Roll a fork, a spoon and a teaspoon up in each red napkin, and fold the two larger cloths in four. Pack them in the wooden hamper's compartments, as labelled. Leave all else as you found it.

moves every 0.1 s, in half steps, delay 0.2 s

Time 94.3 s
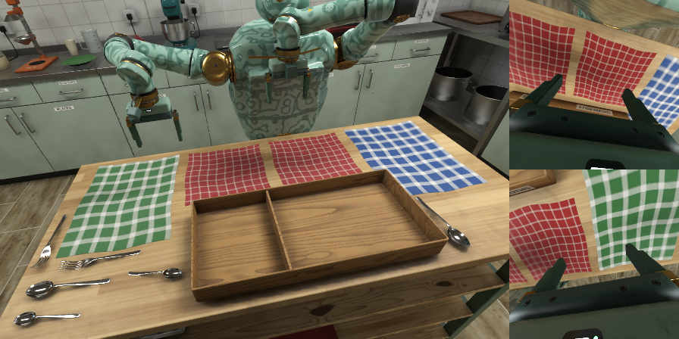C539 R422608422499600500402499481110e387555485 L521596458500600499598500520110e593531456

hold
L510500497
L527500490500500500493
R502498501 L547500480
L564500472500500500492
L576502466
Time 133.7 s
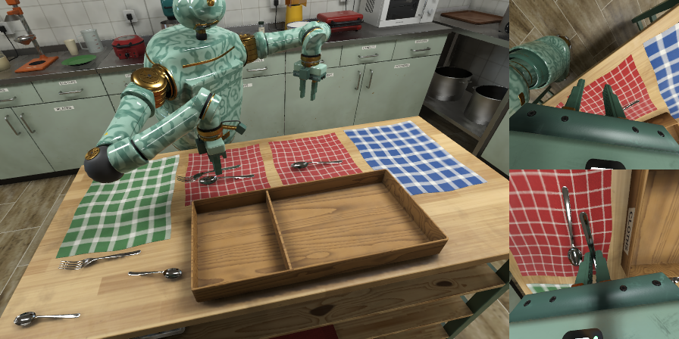C539 R465630411499600499532499405008e403597383 L546613495500600500577500436034e563572565

R520546537502514501500
R514546525503510500500
R508536516501506498500e507538515
R503520510
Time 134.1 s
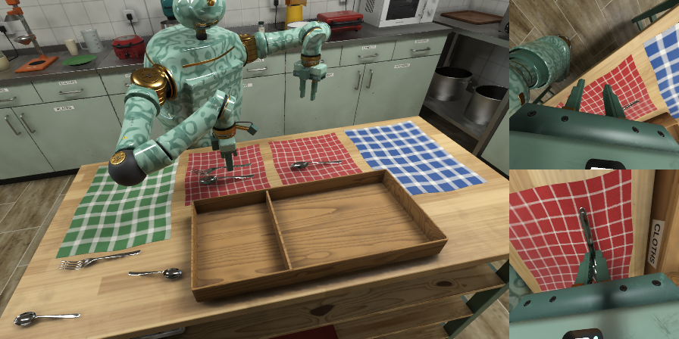C539 R472638422499600499519500402008e415602384 L546613495500600499577500436034e563572565

hold
hold
hold
hold
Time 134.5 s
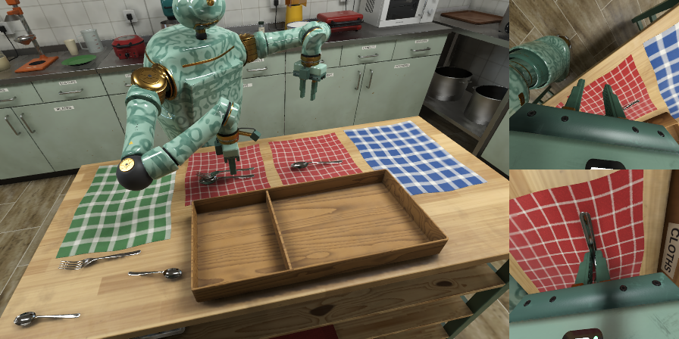C539 R474643424500600500517500401008e415607386 L546613495500600499577499436034e563572565

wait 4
R499502502
R499506502
R499508502
R500506500
R500506500
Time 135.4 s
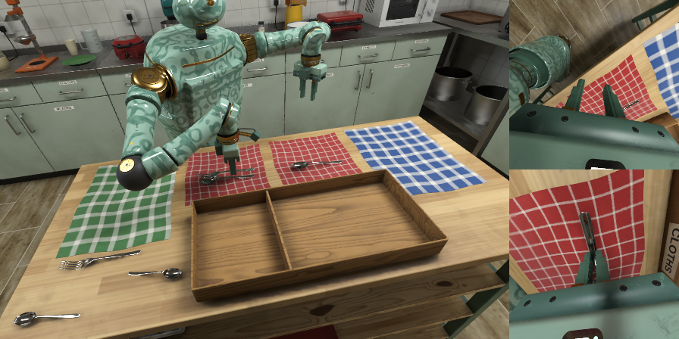C539 R473644425500600500517500401008e415608386 L546613495500600499577500436034e563572565

R500506500
R497506500
R497506500
R500506500
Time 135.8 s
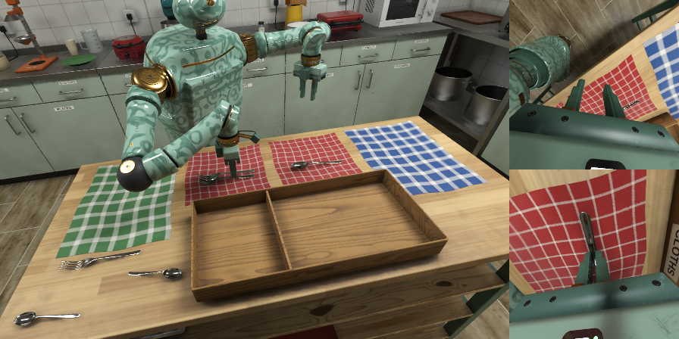C539 R474645424500600500517500401008e415609387 L546613495500600499577500436034e563572565

R500506500
R499506502
R499506502
R499508502
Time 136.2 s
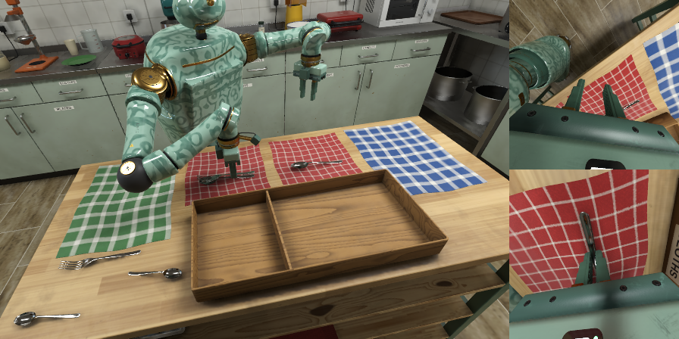C539 R474647424500600500517500401008e414610387 L546613495500600499577500436034e563572565

R500498500
hold
hold
hold
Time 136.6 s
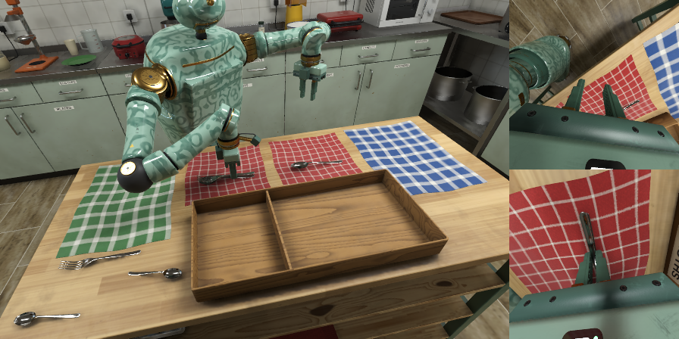C539 R473648424500600500517500401008e414611387 L546613496500600499577499436034e563572565

hold
hold
R499500502500500500518
hold
hold
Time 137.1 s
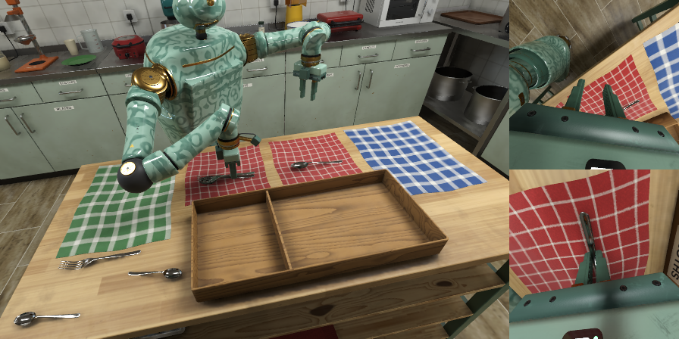C539 R474648424500600500517500401008e414611387 L546613495500600499577500436034e563572565

hold
hold
hold
hold
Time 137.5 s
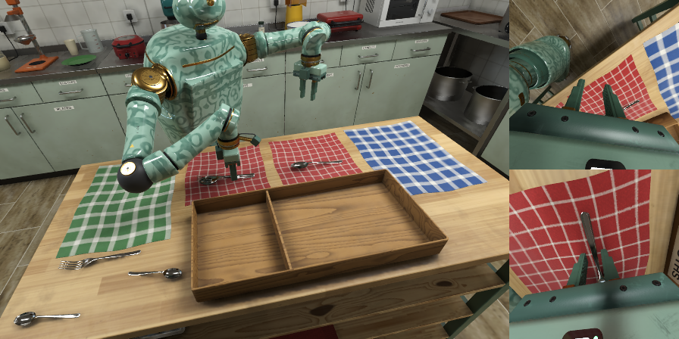C539 R473648425500600500517500401026e414611387 L546613495500600499577500436034e563572565

R500496500
R498482499
R498466499500500500503
R498454499
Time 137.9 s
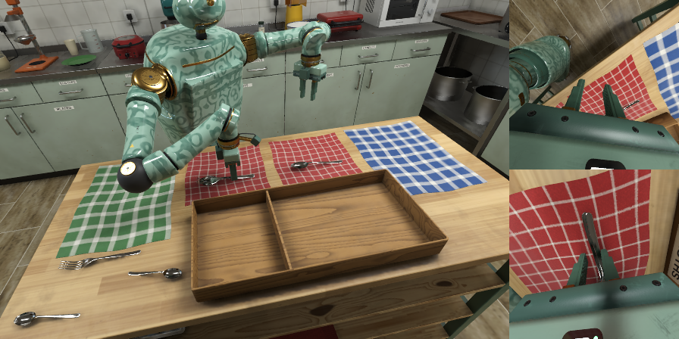C539 R474647424500600500517500401026e414610387 L546613495500600499577500436034e563572565

R498450496
R492456487
R485466477500500500500
R475472462e460482494
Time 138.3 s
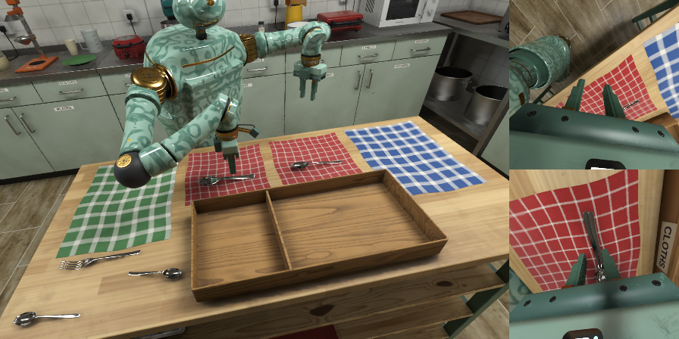C539 R473638424500600500517500401029e416602384 L546613495500600499577500436034e563572565

R467474449e444484496
R458476438e428480500
R453478429e420478504
R447482423e417478509
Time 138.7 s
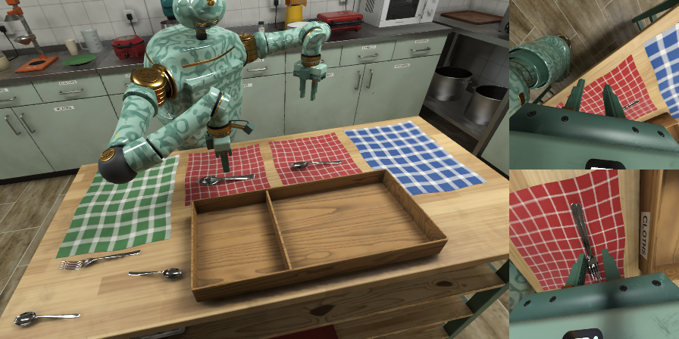C539 R468632416500600500517500401029e407597383 L546613495500600499577500436034e563572565

R444484417498500499503e417476516
R442486416
R440488415
R441490418499502502500
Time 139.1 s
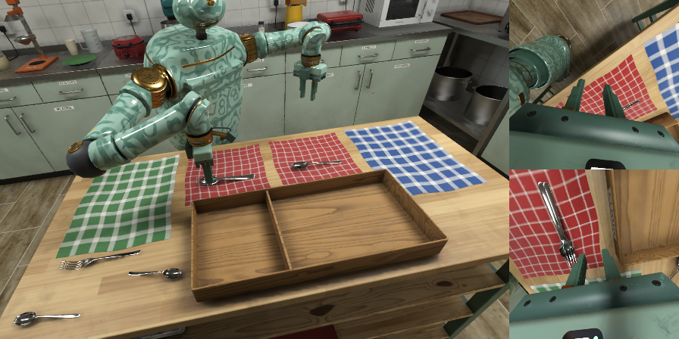C539 R457628399501600500517500401031e389592385 L546613495500600499577500436034e563572565

R441494421
R444496427
R446498434
R447498437498500499500
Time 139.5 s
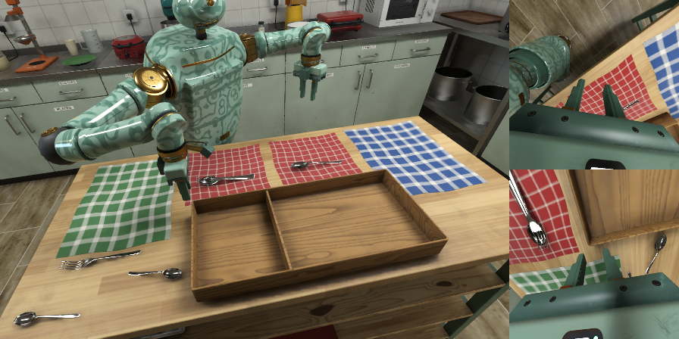C539 R444626380500600500516500401032e374585390 L546613495500600499577500436034e563572565

R444500437
R443502439
R442502441
R442502441
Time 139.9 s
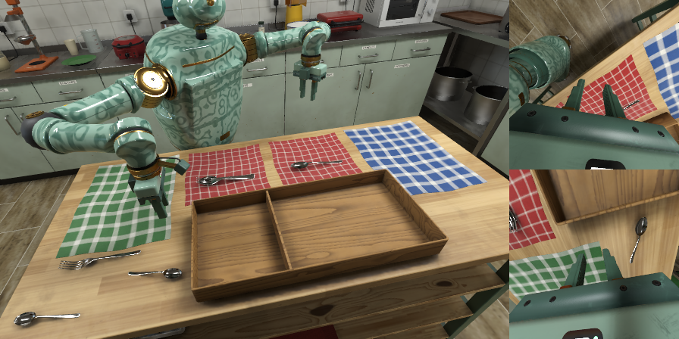C539 R432625366500600500516500401032e366576395 L546613495500600499577500436034e563572565

R439504441497502500500
R439504441
R439504441
R440508442
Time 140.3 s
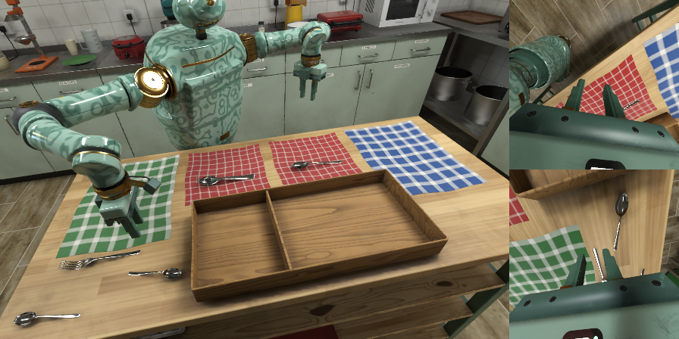C539 R419626353500600500515500401032e362571398 L546613495500600499577500436034e563572565

R440508442
R442508443
R444510445500502500500
R448510445
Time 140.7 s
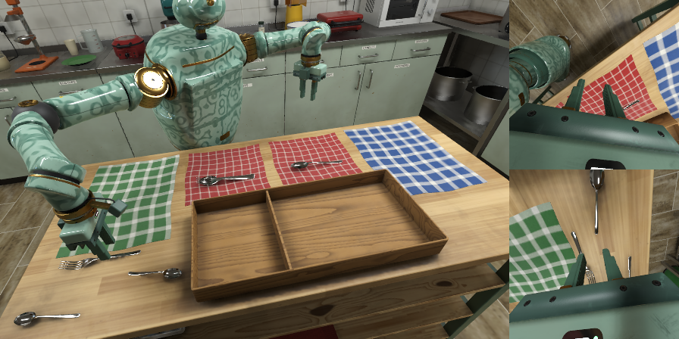C539 R405628340500600500515500401032e362572398 L546613495500600499577499436034e563572565

R450512447
R451524448497502500500
R456534448
R460542454
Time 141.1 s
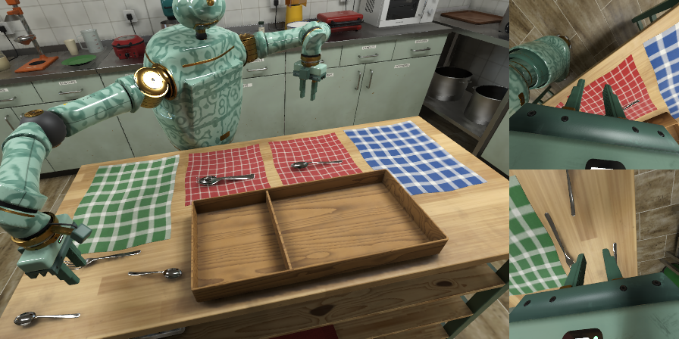C539 R393630328500600501514501401032e366577394 L546613495500600499577499436034e563572565

R466546461499502502500
R475538470
R485526477
R494514488
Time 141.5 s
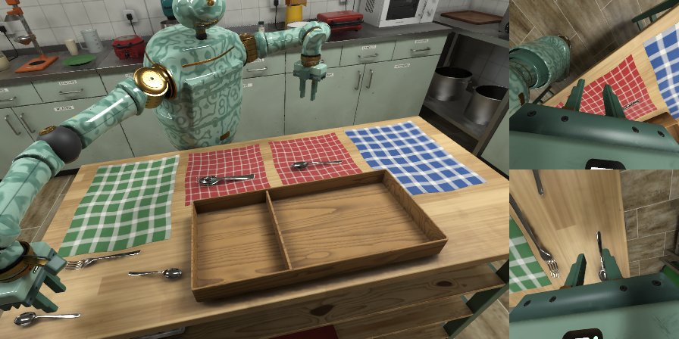C539 R384639318501600500513500401032e375586389 L546613495500600499577499436034e563572565

hold
hold
hold
hold
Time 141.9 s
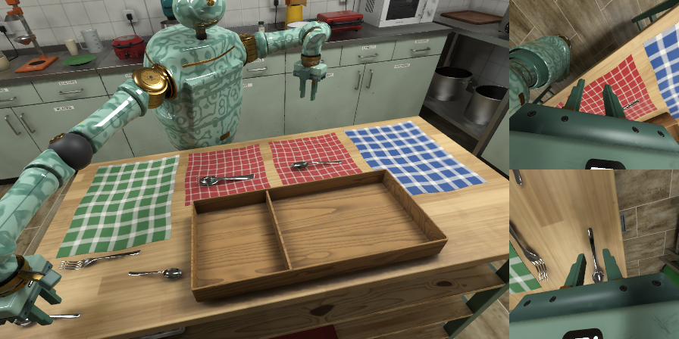C539 R382643315500600500513500401032e380589387 L546613495500600499577499436034e563572565

hold
R500510500500502500500
R499520502500504500500
R499524502500504500500
R500522500500504500500
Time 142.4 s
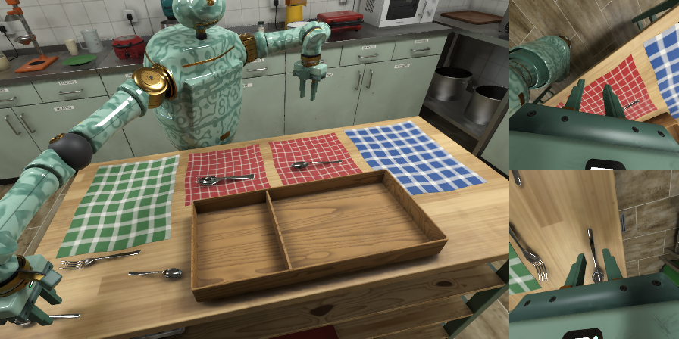C539 R382644315500600500512500401032e381589387 L546613495500600499577499436034e563572565

R502514501
hold
hold
hold
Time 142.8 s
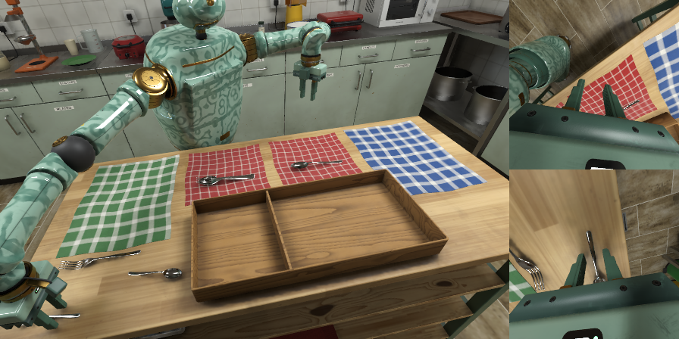C539 R382649315500600500509500400032e381591387 L546613495500600499577500436034e563572565

R500502500
R500504500
R499504502
R499504502
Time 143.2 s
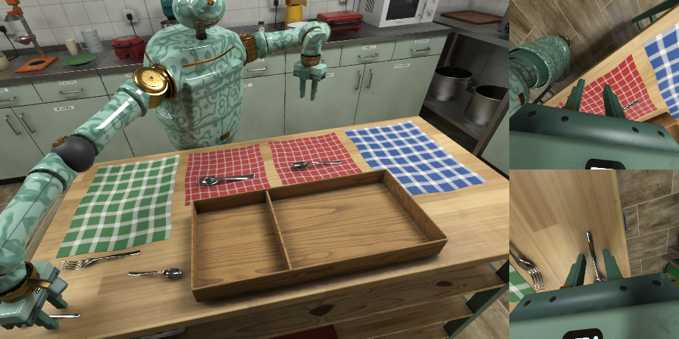C539 R382649315500600500509500400032e381591387 L546613495500600499577500436034e563572565

R497506500
R500506500
R500504500
R499504502
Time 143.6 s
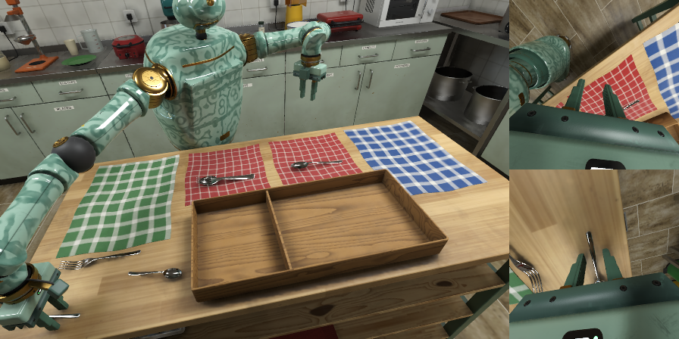C539 R382650315500600500509500400032e381591387 L546613495500600499577500436034e563572565

R500500500
hold
hold
hold
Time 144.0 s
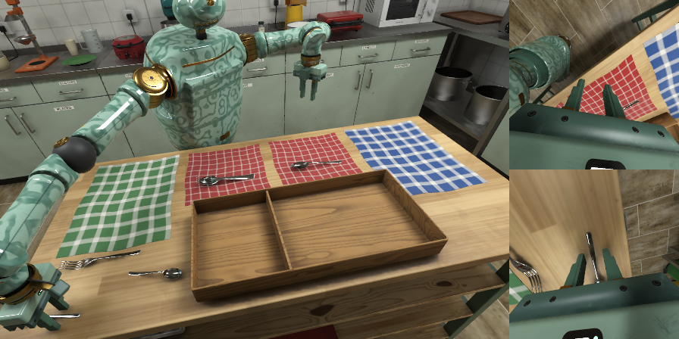C539 R382650315500600500510500400032e382592387 L546613495500600499577500436034e563572565

hold
hold
R499500502500500500468
hold
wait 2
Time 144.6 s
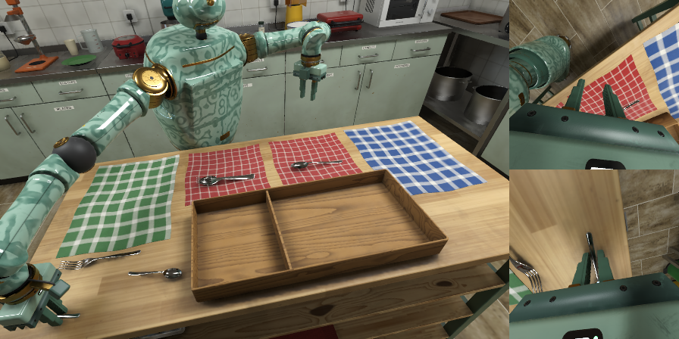C539 R382650315500600500510500400007e382592387 L546613496500600499577499436034e563572565

hold
hold
R500482503
R501462506
R505448511
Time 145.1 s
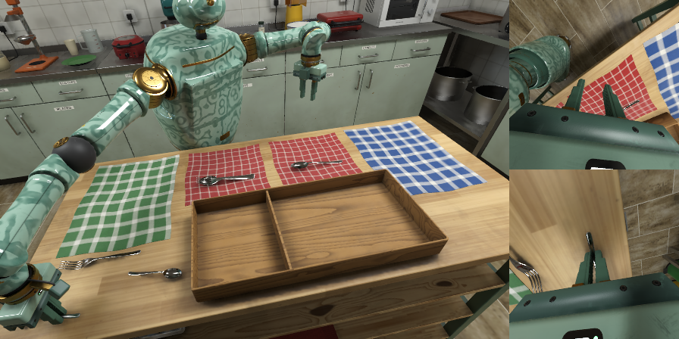C539 R382650315500600500509500400007e382592387 L546613495500600499577500436034e563572565

R508442516500502497500
R515452523
R522464531501498498500
R534472539
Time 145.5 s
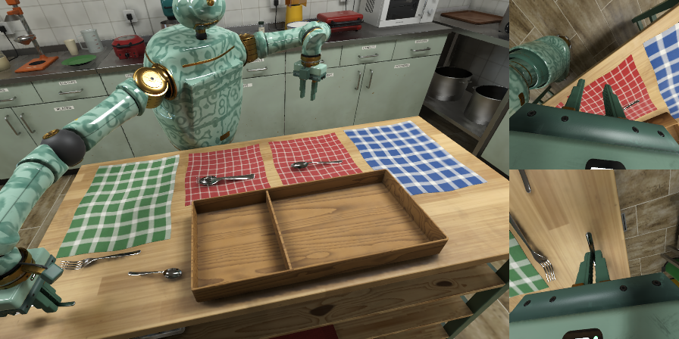C539 R383639317500600499509499400007e376587389 L546613495500600499577500436034e563572565

R545474547
R551478556502498501500
R556480563
R562482567501498498500
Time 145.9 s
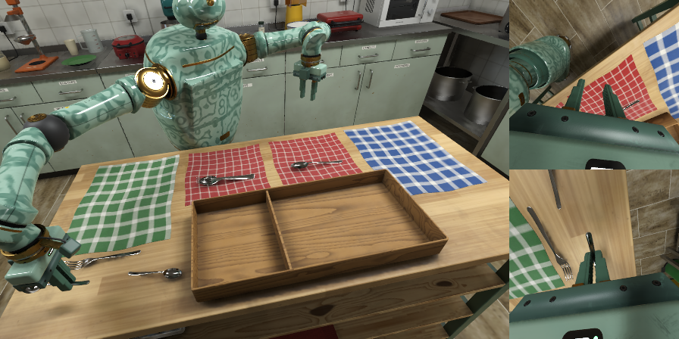C539 R391633326500600499510499400007e367579394 L546613495500600500577500436034e563572565

R569484569502498497500
R572486574
R574488575503498500500
R575488577e500502500
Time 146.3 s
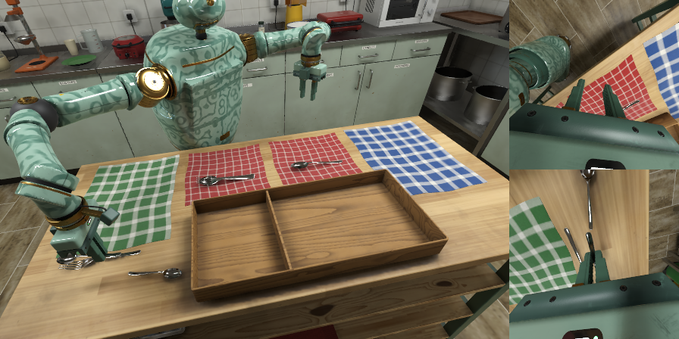C539 R406629341500600499511499401007e362570398 L546613495500600500577500436034e563572565

R575490577501498498500e504512495
R574492575
R571494576501498498500
R568496574
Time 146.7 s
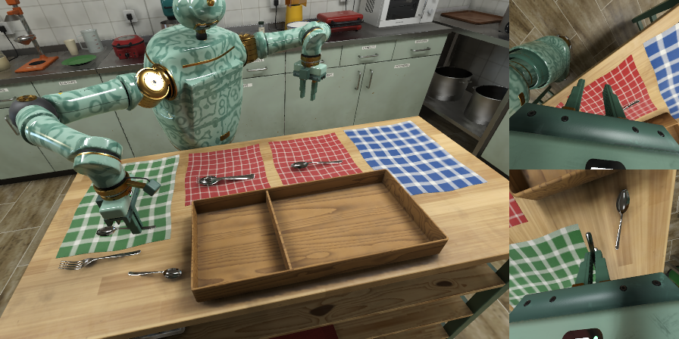C539 R422627357500600499513499401007e362569399 L546613495500600500577500436034e563572565

R564498568502498501500
R561500569
R560500570501498498500
R561500573
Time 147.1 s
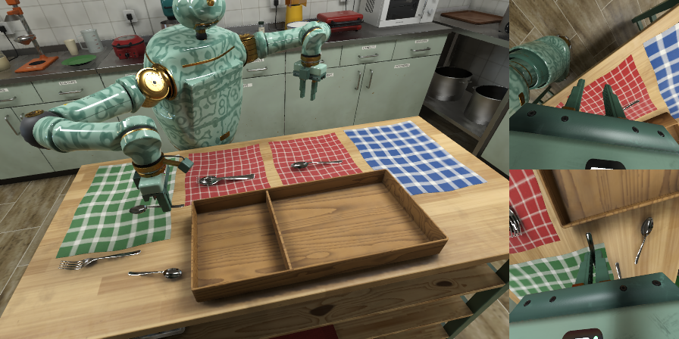C539 R436627373500600500514500401007e366577394 L546613495500600500577500436034e563572565

R562502574
R562504574502498501500
R561506576
R558506577
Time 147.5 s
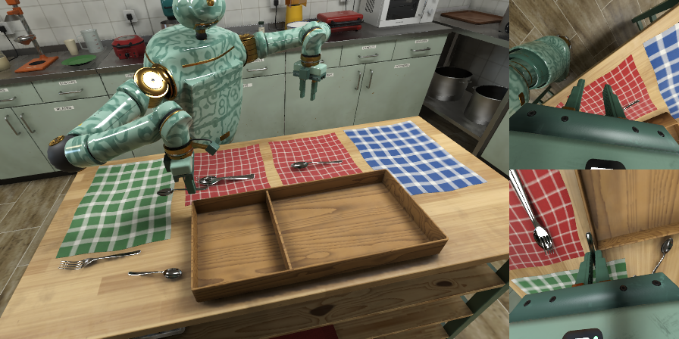C539 R450627389501600499515499401007e378591389 L546613495500600500577499436034e563572565

R557506575e577508482
R556508573500498500500e579504486
R553510570e580510491
R546512566
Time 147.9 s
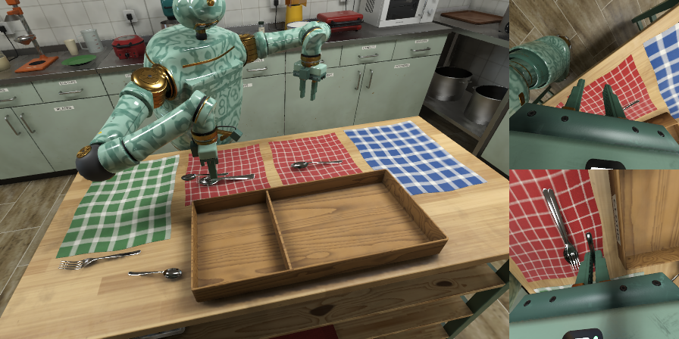C539 R463629405500600499516499401007e396596384 L546613495500600500577500436034e563572565

R543514560
R539516555
R533522551501498498500
R524540542e537542517
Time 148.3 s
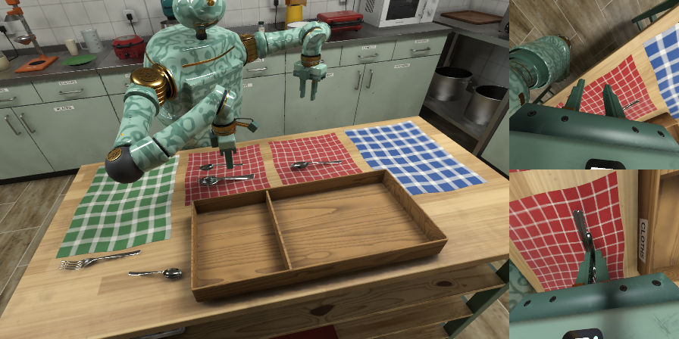C539 R474632419500600499517499401007e413598383 L546613495500600500577500436034e563572565

R517554532e524556522
R512550521
R509538514
R504520508
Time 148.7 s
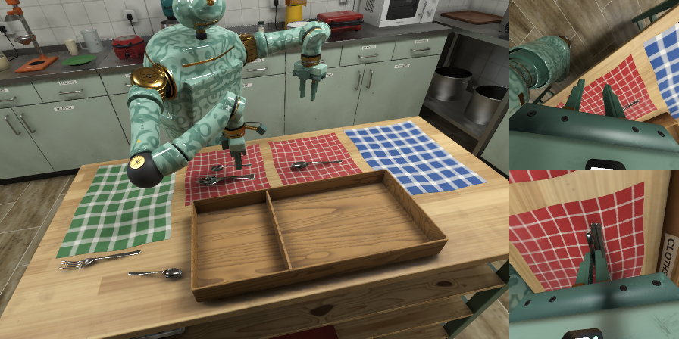C539 R479641428500600500518500402007e423606386 L546613495500600499577500436034e563572565

hold
R497500500
hold
hold
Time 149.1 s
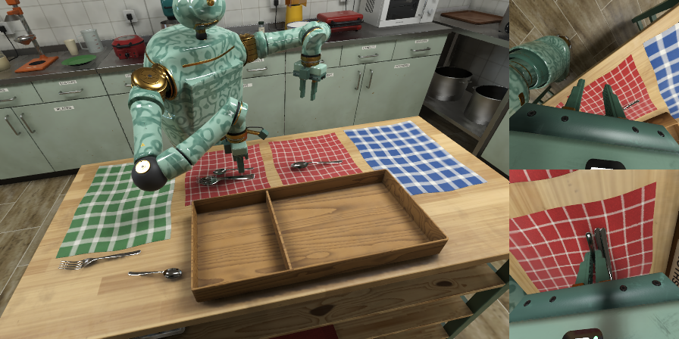C539 R480645429501600500518499402007e423610388 L546613495500600499577499436034e563572565

R499502502
R500506500
R500506500
R500506500
R499506502
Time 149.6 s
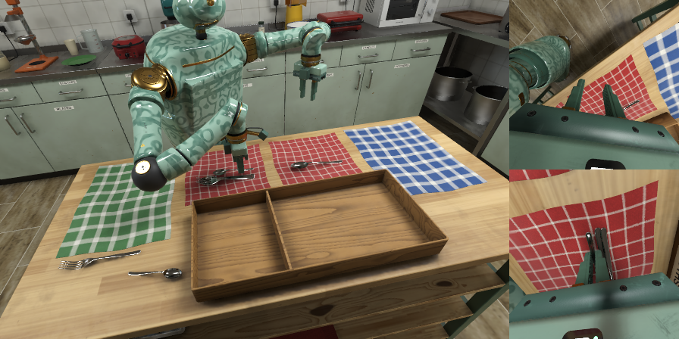C539 R480646429500600500518500402007e423611389 L546613495500600499577500436034e563572565

R499506502502500501500
R499508502
R499508502
R499506502
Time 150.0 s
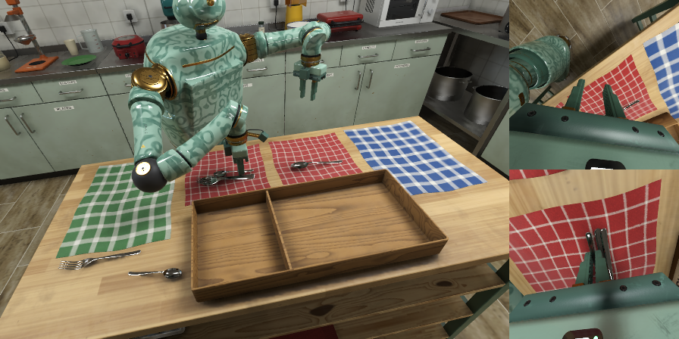C539 R480648429500600500518500402007e423612389 L546613495500600499577500436034e563572565

R500498500
R500498500
hold
hold
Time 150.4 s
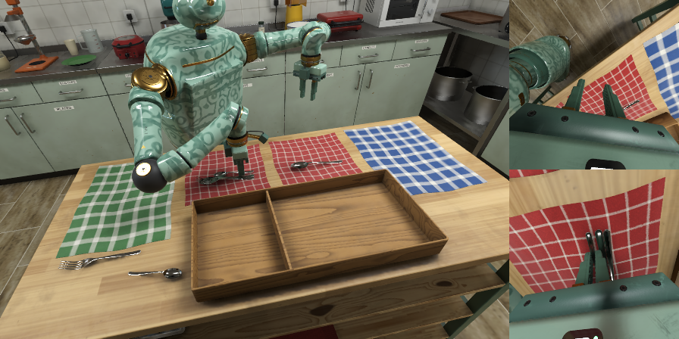C539 R480649429500600500518500402007e422613389 L546613495500600499577499436034e563572565

hold
hold
R499500502500500500511
hold
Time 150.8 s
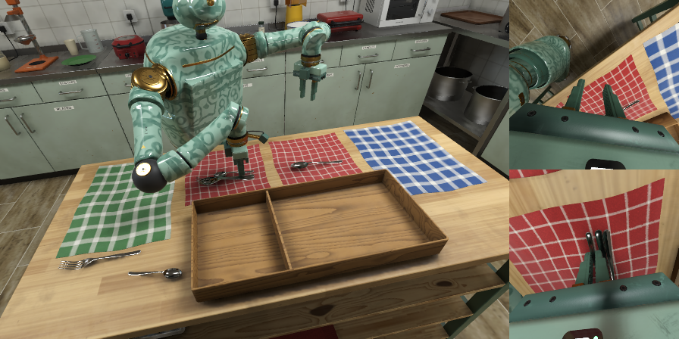C539 R480649429500600500518500402007e422613389 L546613495500600499577500436034e563572565

hold
hold
hold
hold
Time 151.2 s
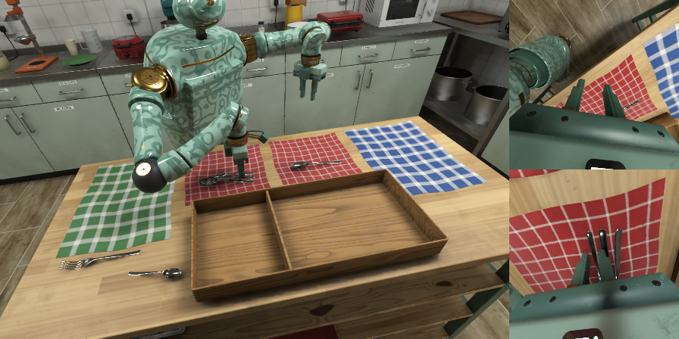C539 R480649429500600500518500402017e422613389 L546613495500600499577500436034e563572565

R498482499
R498464499500500500503
R498452499
R497446498
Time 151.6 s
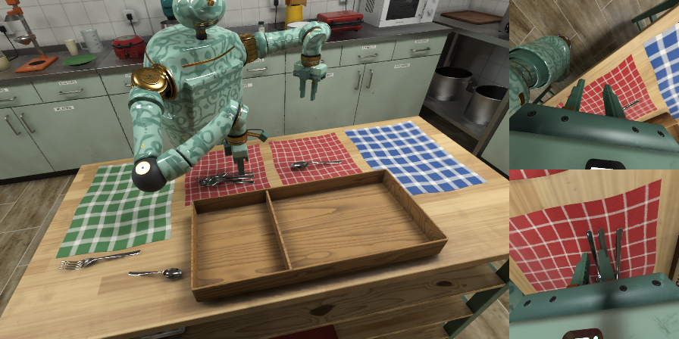C539 R480646429500600500518500402018e423612389 L546613495500600499577500436034e563572565

R493452490
R487464481
R477470466e465480490
R467474454498500499503e448484490
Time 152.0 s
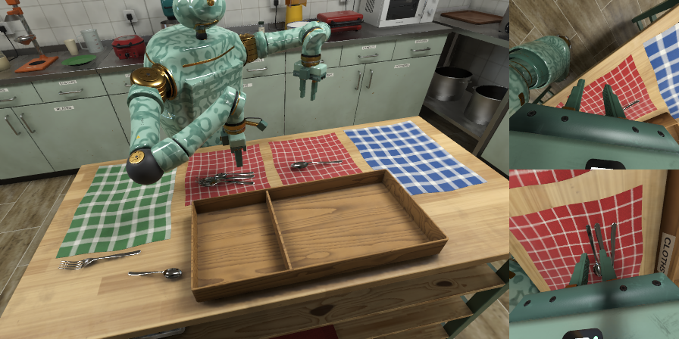C539 R479636427500600500518500402020e424602385 L546613495500600499577500436034e563572565

R456478441e431484492
R450480432e419482496
R446480424e411480500
R440482420e407480507
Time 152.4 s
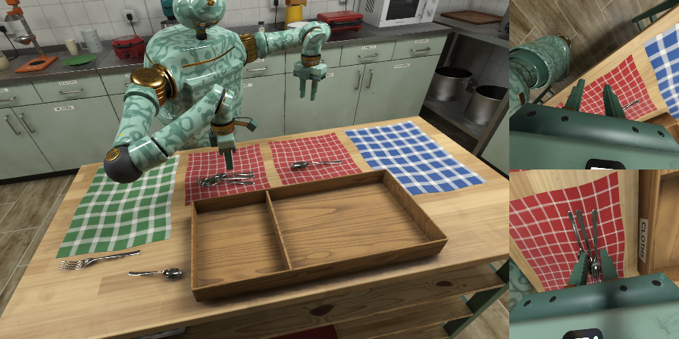C539 R471630416501600500518500402023e413598383 L546613495500600499577500436034e563572565

R436486417e406480514
R434488418
R434490420
R435492423499500502503
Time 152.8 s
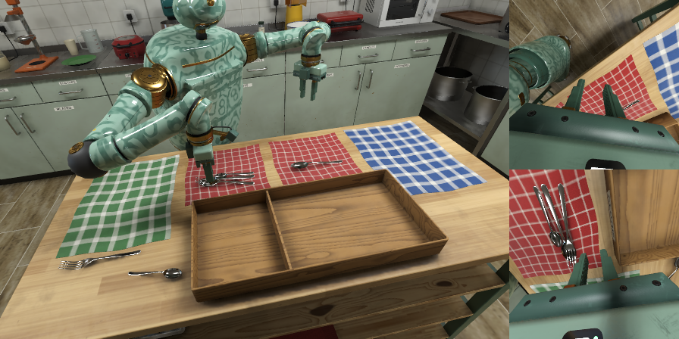C539 R458627398501600500518500402023e392594384 L546613495500600499577500436034e563572565

R436496432
R436498439
R437500444498500499500
R434502448
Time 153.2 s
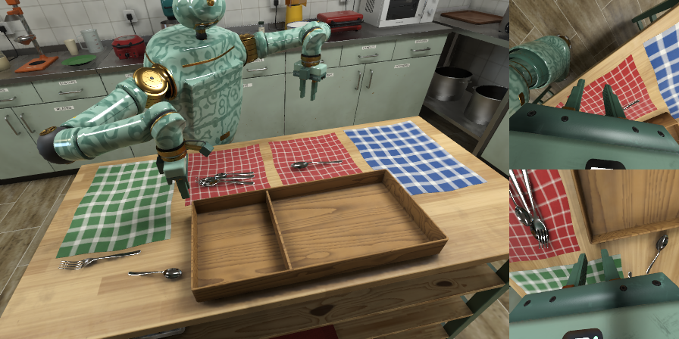C539 R443626382500600500518500402026e374585390 L546613495500600499577500436034e563572565

R430504450498498499500
R429508451
R428510453
R427512455
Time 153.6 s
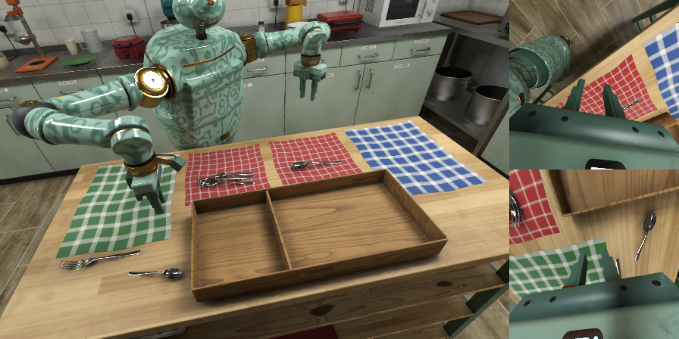C539 R428627370500600500518500402026e362571398 L546613495500600499577500436034e563572565

R428516456
R433518456499498502500
R438522460
R442526463
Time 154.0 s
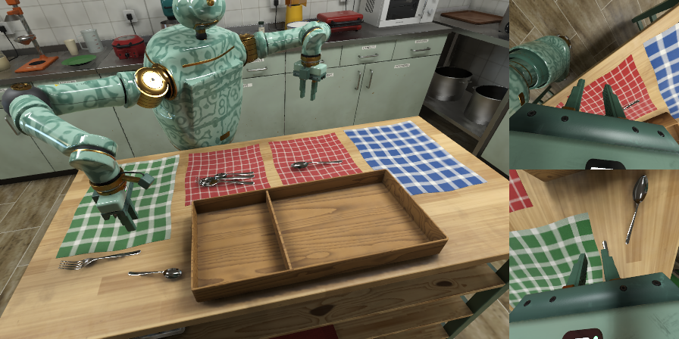C539 R412630360500600500519500402026e357564404 L546613495500600499577500436034e563572565

R453536469
R463544473
R474542481
R482532487
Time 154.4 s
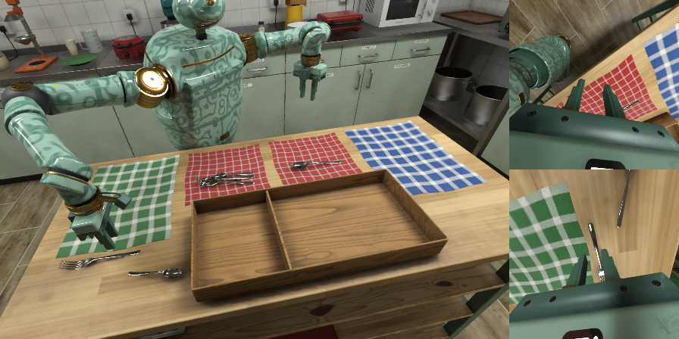C539 R401637352500600500519500402026e355563406 L546613495500600499577499436034e563572565

R489516495
hold
hold
hold
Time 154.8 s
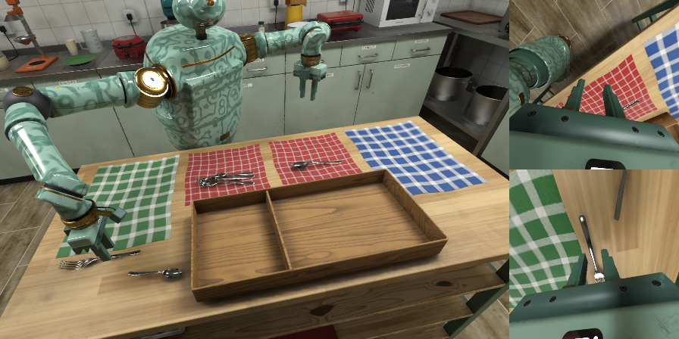C539 R397643350500600500519500402026e356565405 L546613495500600499577500436034e563572565

R502510501498498499500
R500520503
R499524504501498498500
R499522502
R499514502500498500500
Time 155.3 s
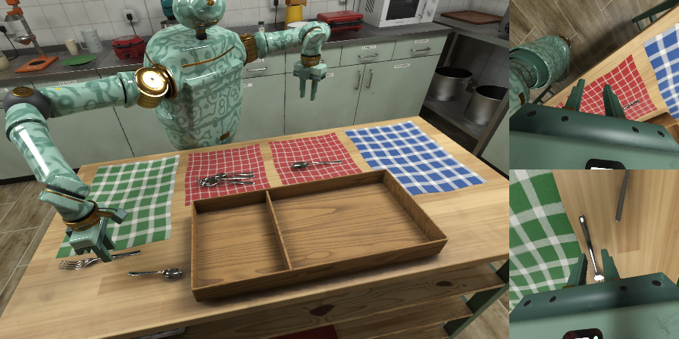C539 R397645350500600499520499402026e356566405 L546613495500600499577499436034e563572565

hold
hold
hold
hold
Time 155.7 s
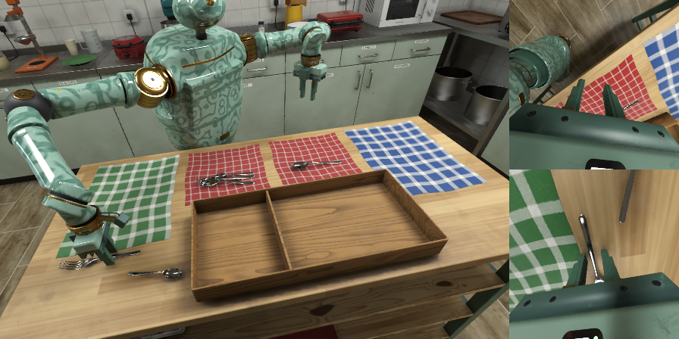C539 R397649351500600500522500402026e356566404 L546613495500600499577500436034e563572565

R500502500
R499506502
R499506502
R500506500
R500506500
